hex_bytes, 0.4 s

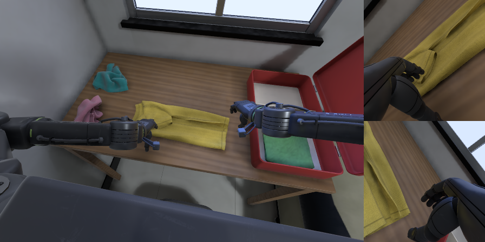R 204 500 322, 2 99 14, -26 -13 96, 50, tips 12 8 104, 18 71 105, 3 70 105, -11 71 103, -24 73 92. L -115 541 264, 0 100 -6, -20 -6 -98, 81, tips 13 10 103, 18 -89 104, 3 -89 106, -11 -89 102, -24 -87 86. Base. Head 10 58. Camera 611, 0 85 53, 100 0 0

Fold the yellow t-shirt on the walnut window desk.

8008008008008008005FA8008008008008008008008008008008008008008008008B36B664F8767E3A9E1448027978147FF82D80B80080C80080183C80180182781A800800800800800
